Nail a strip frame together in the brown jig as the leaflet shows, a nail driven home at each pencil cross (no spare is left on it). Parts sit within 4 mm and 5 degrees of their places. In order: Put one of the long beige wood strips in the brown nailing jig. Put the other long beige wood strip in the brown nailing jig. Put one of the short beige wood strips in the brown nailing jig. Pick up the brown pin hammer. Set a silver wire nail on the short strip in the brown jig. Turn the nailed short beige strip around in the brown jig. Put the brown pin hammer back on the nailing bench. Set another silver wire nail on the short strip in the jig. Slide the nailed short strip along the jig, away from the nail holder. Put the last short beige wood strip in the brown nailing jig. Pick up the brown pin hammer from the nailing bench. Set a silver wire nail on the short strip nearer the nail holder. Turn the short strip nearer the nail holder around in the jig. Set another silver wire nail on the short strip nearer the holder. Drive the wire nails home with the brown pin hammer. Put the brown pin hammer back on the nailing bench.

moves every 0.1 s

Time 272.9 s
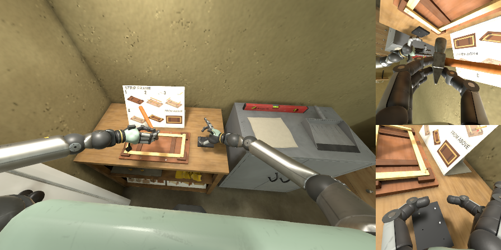C552 R526669364428547551540469586031t500475629i523603629m500524631r477603629e615608266 L459632344571548552438507578013t500513644i523482645m500482645r477469647e363557258 E505552

R519507501490513508500e503503491
R517506500492510507500e503501494
R514505500494508506500e501502495
R511504500495507505500e500502496
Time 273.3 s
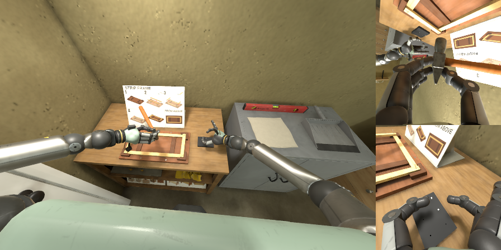C552 R534672365432547556557485581031t500475629i523603629m500524631r477603629e616609262 L459632344571548552438507578013t500513644i523482645m500482645r477469647e363557258 E505552

R507502500497505503500
R504501499498503501500
hold
hold
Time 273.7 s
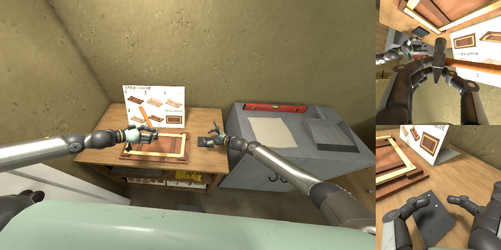C552 R536673365433547558561490579031t500475629i523603629m500524631r477603629e617609261 L459632344571548552438507578013t500513644i523482645m500482645r477469647e363557258 E505552

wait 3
R500498499
hold
hold
Rt500501500 L501499498
R501502499t500504500m500496500 L507502493
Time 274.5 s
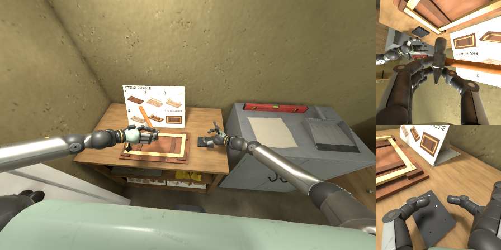C552 R535673366433547558561490579031t500475629i523603629m500524631r477603629e617609261 L459632344570548552438507578013t500513644i523482645m500482645r477469647e363557258 E505552

R501506499501500501500t500506500m500495500 L515506487
R500508499t500505500m500495500 L522510481500500499500
R501507499m500495500 L525511478
R501503499t500502500m500495500 L526512476
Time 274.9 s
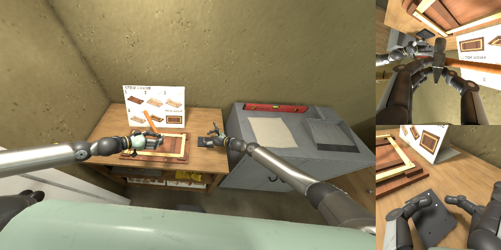C552 R536676366433546558561489579021t500480629i523603629m500519631r477603629e615610261 L467637337571548552438508578013t500513644i523482645m500482645r477469647e364560261 E505552

Rt500502500 L526512477501500500500e507512515
Rt500503500m500498500 L526513477
Rt500501499i500499501m500497499r500499501 L525512478501500499500
R500500499t500503498i500496504m500494497r500496504 L521510481
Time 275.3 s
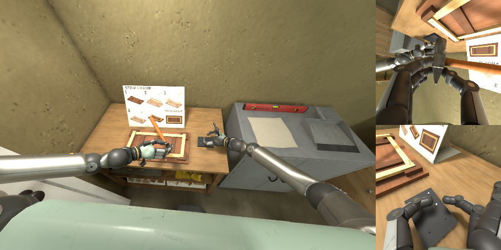C552 R536676366433546558561489579015t500482629i523603629m500515630r477603629e615611261 L478643328571547552438508578013t500513644i523482645m500482645r477469647e367566267 E505552

Rt500502499i500500501m500500501r500500501 L514506487
Rt500501500m500502501 L508503492
hold
Ri500501499r500501499
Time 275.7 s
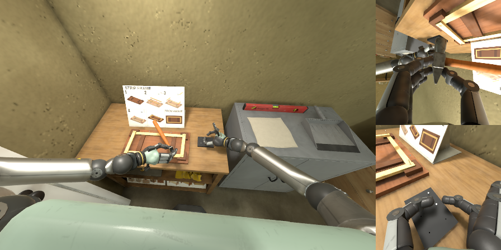C552 R535676366433546558561490579013t500483629i523601630m500514631r477601631e615611261 L482645324571547552438508578013t500513644i523482645m500482645r477469647e368570269 E505552

Rr500502498
R500500499i500502498
R500505498 L500498499
R500510497500499500500
R499511497
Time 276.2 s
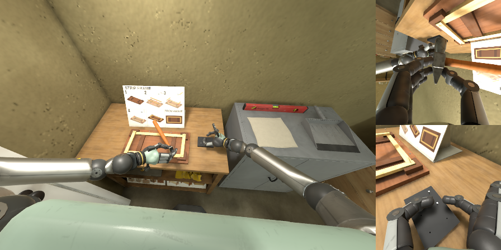C552 R535679365433546558561490579014t500483629i523601631m500515631r477601631e614611261 L482645324571547552438508578013t500513644i523482645m500482645r477469647e368570268 E505552

R500510498
R500508499
R501506499
hold
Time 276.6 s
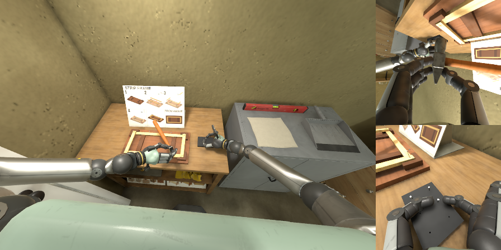C552 R535683365432546557560490579014t500483629i523601631m500515631r477601631e612613262 L482645324571547552438508578013t500513644i523482645m500482645r477469647e368570268 E505552

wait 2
Rt500502500i500502498m500498500r500502498
Rt500505500m500495500
hold
Rt500504500i500502498m500495500r500502498
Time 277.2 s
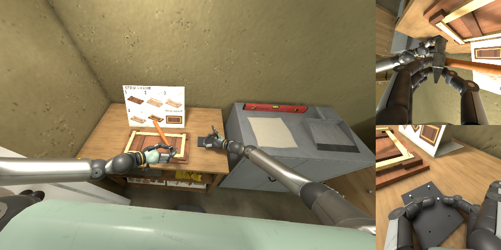C552 R535683365433546558560490579008t500486629i523600631m500512631r477601631e612613262 L482645324571547552438508578013t500513644i523482645m500482645r477469647e368570269 E505552

Rt500504500m500495500
Rm500495500
Rt500504500m500495500
Rt500504500
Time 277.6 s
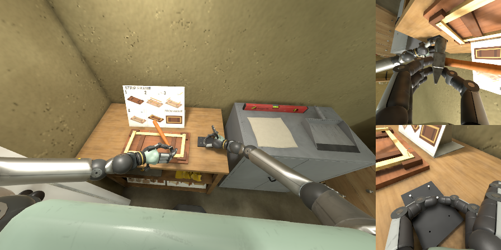C552 R535683365433546558560490579000t500489629i523600632m500506631r477600631e612613262 L482645324571547552438508578013t500513644i523482645m500482645r477469647e368570269 E505552

Rt500504500
Rt500500499m500497498
Rt500502497i500500499m500493495r500500499
Rt500505495i500497502m500489492r500497502
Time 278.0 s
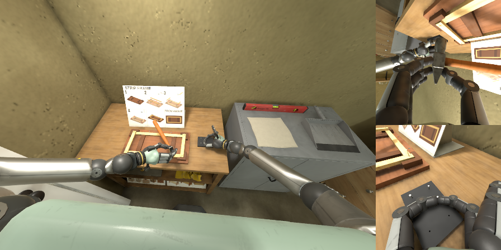C552 R535683365433546558560490579000t500491629i523600632m500505630r477600632e612613262 L482645324571547552438508578013t500513644i523482645m500482645r477469647e368570269 E505552

Rt500506495i500494505m500489493r500494505
Rt500507496i500495504r500494504
Rt500506497i500496503m500491495r500496503
Rt500503498i500496502m500494497r500497502
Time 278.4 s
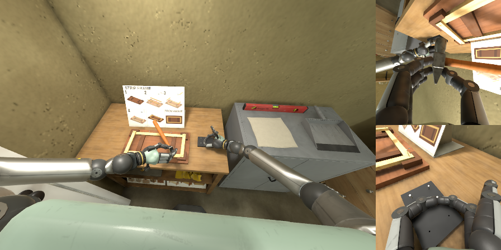C552 R535683365433546558560490579000t500491629i523592638m500504630r477591638e612613262 L482645324571547552438508578013t500513644i523482645m500482645r477469647e368570268 E505552

Ri500497502m500495497r500495503
Ri500503498r500503498
Ri500506496r500504497
Ri500504497
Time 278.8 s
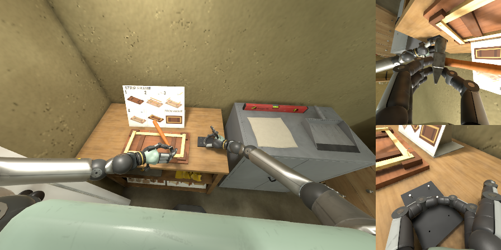C552 R535683365433546558560490579000t500491629i523593637m500504630r477592638e612613262 L482645324571547552438508578013t500513644i523482645m500482645r477469647e368570268 E505552

Ri500503498r500503498
Ri500503498r500504497
Rr500504497
Ri500503498
hold
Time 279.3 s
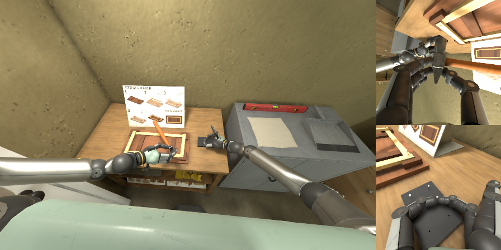C552 R535683365433546558560490579000t500491629i523596635m500504630r477597634e612613262 L482645324571547552438508578013t500513644i523482645m500482645r477469647e368570268 E505552

hold
hold
R499496499
R499493499
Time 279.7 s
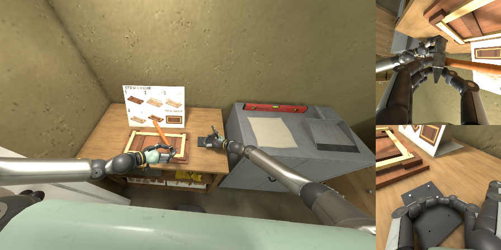C552 R535683365433546558560490579000t500491629i523598633m500504630r477598634e612613262 L482645324571547552438508578013t500513644i523482645m500482645r477469647e368570268 E505552

R500489499
R501488499
R501486499
R501486499
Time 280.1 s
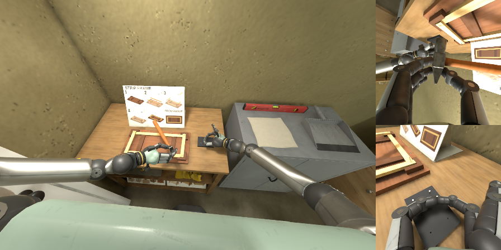C552 R535678365433546558560490579000t500491629i523598633m500504630r477598634e614611261 L482645324571547552438508578013t500513644i523482645m500482645r477469647e368570268 E505552

R501491499
Ri500503498r500503498
hold
hold
R494492492501504501500i500503498r500503498
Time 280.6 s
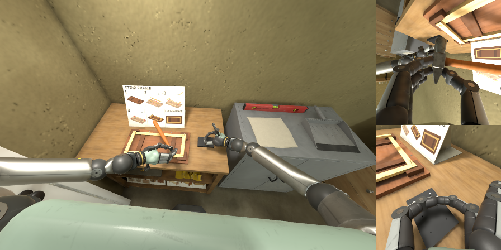C552 R535676365433546558560490579000t500491629i523599632m500505630r477598633e615611261 L482645324571547552438508578013t500513644i523482645m500482645r477469647e368570268 E505552

R486485484502508503500e505505482
R476483474503511505500r500503498
R469486468504514506500i500503497r500503498
R463490464504515507500r500502498
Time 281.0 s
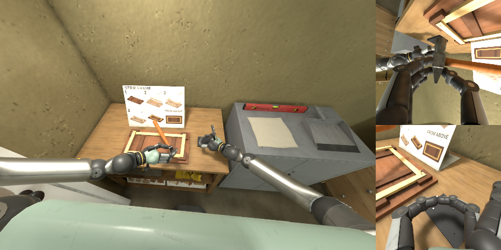C552 R526669356440540569572491568000t500491629i523602629m500505630r477601630e615616250 L482645324571547552438508578013t500513644i523482645m500482645r477469647e368570268 E505552

R461494462504516507500r500503498
R461497462503516506500r500502498
R462500462503516506500e457526466
R462503463504515506500r500502497
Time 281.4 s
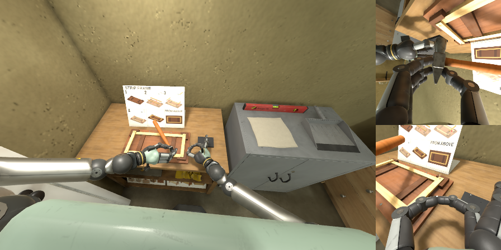C552 R510668340454532583587496549000t500491629i523604628m500504630r477602629e601627234 L482645325571547552438508578013t500513644i523482645m500482645r477469647e368570269 E505552

R464506465504515505500r500503497
R471507473503512503500r500503498
R481508485502509502500
R490509498r500503498
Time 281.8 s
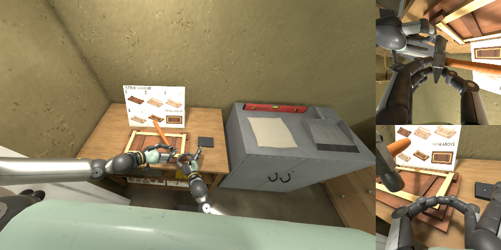C552 R498671330468526591594499533000t500491629i523604628m500504630r477603629e582634223 L482645325572547552438508578013t500513644i523482645m500482645r477469647e369570269 E505552

R495508506501502501500r500501499
R499505506
Rr500501499
hold
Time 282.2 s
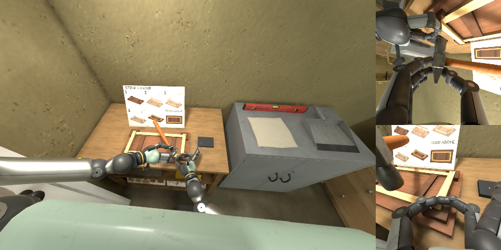C552 R496674332470525592595500531000t500491629i523604628m500504630r477603629e578634224 L482645325571547552438508578013t500513644i523482645m500482645r477469647e369570269 E505552

Rr500503497
Rr500502498
hold
hold
R500500500501500500500
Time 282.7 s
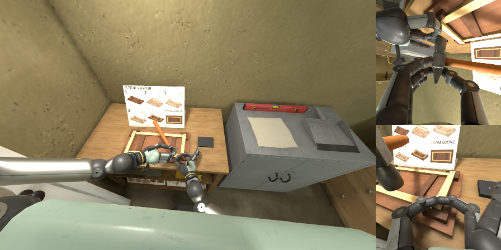C552 R496674332470525592595500532000t500491629i523604628m500504630r477606626e578634224 L482645325571547552438508578013t500513644i523482645m500482645r477469647e369570269 E505552

R499501499502500501500
R499502499
R500502499
R501501499501500500500
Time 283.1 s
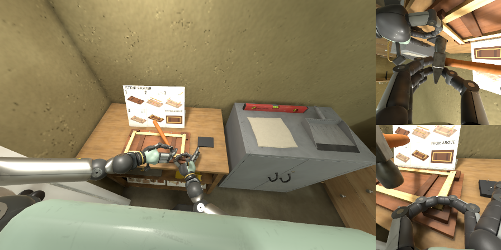C552 R496675332469523592595500532000t500491629i523604628m500504630r477606626e577634224 L482645325571547552438508578013t500513644i523482645m500482645r477469647e369570269 E505552

R501502499
R501502499
R501501499
hold
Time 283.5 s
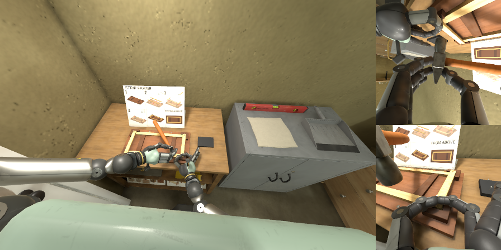C552 R496676332469523592595500532000t500491629i523604628m500505630r477606626e577635224 L482645325571547552438508578013t500513644i523482645m500482645r477469647e369570269 E505552

R501500499
hold
hold
hold
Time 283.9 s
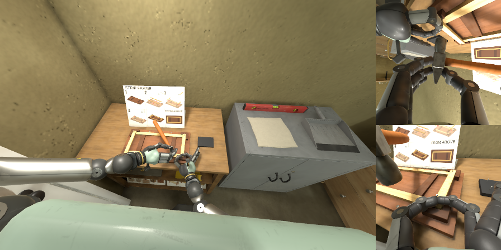C552 R496676332469523592595500532000t500491628i523604628m500504630r477606626e576635224 L482645325571547552438508578013t500513644i523482645m500482645r477469647e369570269 E505552

hold
hold
hold
hold
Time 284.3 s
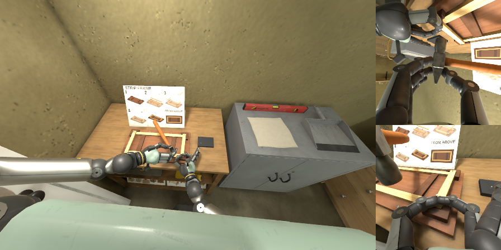C552 R496676332469523592595500532000t500491628i523604628m500504630r477606626e576635224 L482645325571547552438508578013t500513644i523482645m500482645r477469647e369570269 E505552

hold
hold
hold
R500499499501500501500
R500499499502500501500
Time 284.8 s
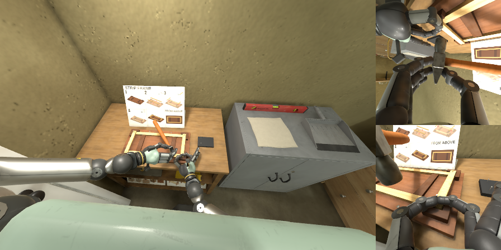C552 R496676332469522593595500532000t500491628i523604628m500505630r477606626e576635224 L482645325571547552438508578013t500513644i523482645m500482645r477469647e369570269 E505552

R501499499502500501500
R501499499502500501500
R501500499502500501500
R501500499502500501500
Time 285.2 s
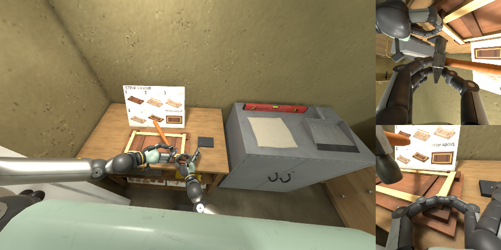C552 R496676332469519593595501532000t500491628i523604628m500505630r477606626e576635224 L482645325571547552438508578013t500513644i523482645m500482645r477469647e369570269 E505552

R501500499
R501501499
R501501499
hold
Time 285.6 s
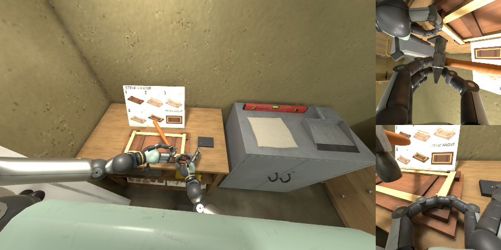C552 R496676332469518593595501532000t500491628i523604628m500505630r477606626e576635224 L482645325571547552438508578013t500513644i523482645m500482645r477469647e369570269 E505552

R501500499
hold
hold
hold
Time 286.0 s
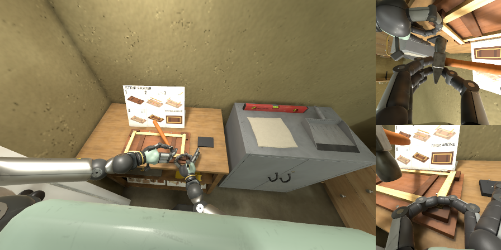C552 R496676332469518593595501532000t500491628i523604628m500505630r477606626e575635224 L482645325571547552438508578013t500513644i523482645m500482645r477469647e369570269 E505552

hold
L510505504
L519512510
L525517515
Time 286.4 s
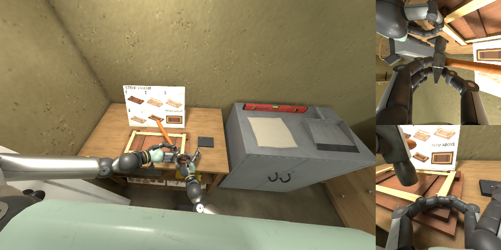C552 R496676332469518593595501532000t500491628i523604628m500505630r477606626e576635224 L487649328572547552438508578013t500513644i523482645m500482645r477469647e372573273 E505552

L525518516
L520516512
L511512506
L504508500e506504507
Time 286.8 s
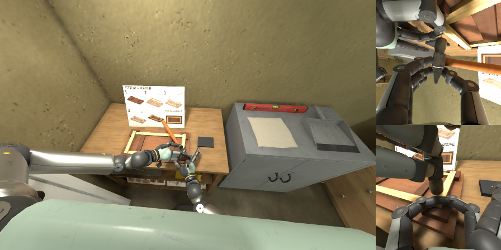C552 R496676332469518593595501532000t500491628i523604628m500505630r477606626e575635224 L494655333571547552438508578013t500513644i523482645m500482645r477469647e379581280 E505552

L500507498
L500503498
hold
hold
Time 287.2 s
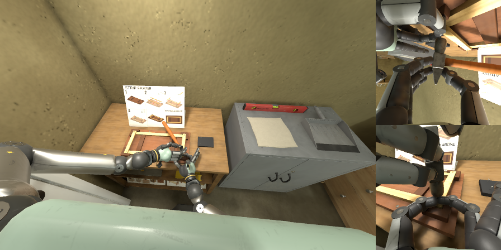C552 R496676332469518593595501532000t500491628i523604628m500505630r477606626e575635224 L494656333572546552438509578013t500513644i523482645m500482645r477469647e380581282 E505552

L502494500
L504484501
L508470504
L509463504
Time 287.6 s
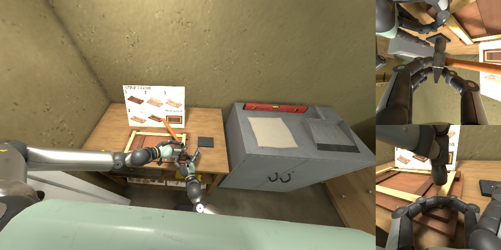C552 R496676332469518593595501532000t500491628i523604628m500505630r477606626e575635224 L496648334572547552438508578013t500513644i523482645m500482645r477469647e379578282 E505552

L509461504
L508466503
L507472503
L505480502e500490505
